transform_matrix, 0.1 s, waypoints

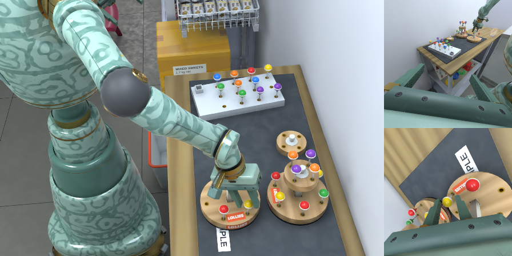R 228 -663 84, 17 -28 -94, -61 72 -33, 36. L 315 133 199, 27 -90 -35, -96 -20 -22, 110. Base. Camera -205 -1184 1095, 33 59 -73, 84 -54 -6
right matrix: -0.777 -0.605 0.174 0.228 -0.628 0.725 -0.283 -0.663 0.045 -0.329 -0.943 0.084; gripper: 0.036
left matrix: -0.124 -0.955 0.268 0.315 -0.390 -0.202 -0.898 0.133 0.912 -0.216 -0.348 0.199; gripper: 0.110
base: 0.000 0.000 0.000

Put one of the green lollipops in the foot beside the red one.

right matrix: -0.778 -0.603 0.178 0.229 -0.628 0.727 -0.279 -0.651 0.039 -0.329 -0.944 0.130
left matrix: -0.125 -0.955 0.269 0.315 -0.390 -0.202 -0.898 0.133 0.912 -0.217 -0.347 0.199
